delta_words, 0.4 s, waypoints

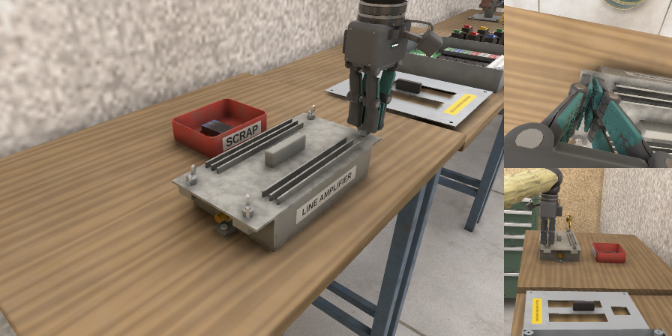R 178 260 574, 0 100 0, -76 0 -64, 3. Camera 352, -1 52 85, 100 1 0

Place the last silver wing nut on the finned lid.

R down 2 cw 21 close 3
